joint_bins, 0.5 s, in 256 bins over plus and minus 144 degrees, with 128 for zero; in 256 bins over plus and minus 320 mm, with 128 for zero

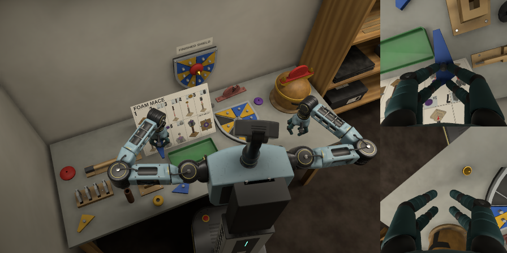R joints 114 97 -111 131 90 -94 -35, 334 -361 135, 0 0 -100, 34 94 -1, 22, tips 19 -19 131, 19 19 131, -19 19 131, -19 -19 131. L joints 115 91 -112 130 -89 94 126, 350 348 143, 0 1 -100, 3 100 1, 11, tips 19 13 131, 19 -14 131, -19 -12 131, -19 12 131. Torso joints 619. Base. Camera -491 297 1515, 55 -7 -83, -13 -99 0

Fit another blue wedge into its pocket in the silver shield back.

128 128 128 128 128 128 128 50 128 128 128 128 128 128 128 128 128 128 128 128 127 99 128 122 134 118 106 18 128 128 128 128 128 128 128 128 128 128 128 128 128 128 128 128
